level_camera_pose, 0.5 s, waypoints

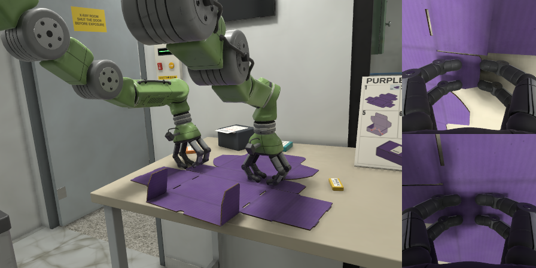R 165 353 871, 1 100 1, -79 1 62, 18, tips 19 -18 129, 18 16 129, -18 16 129, -18 -18 129. L -43 345 1024, 18 97 -14, -76 23 61, 24, tips 18 22 132, 18 -18 131, -18 -18 131, -18 22 132. Base. Camera 352, -1 22 97, 100 6 0
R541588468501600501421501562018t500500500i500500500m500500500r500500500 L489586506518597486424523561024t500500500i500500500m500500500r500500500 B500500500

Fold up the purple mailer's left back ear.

R541592467499600500421499562024t500500504i500505505m500505504r500498503 L493577505518597485424523560005t500491497r500491497 B501500500
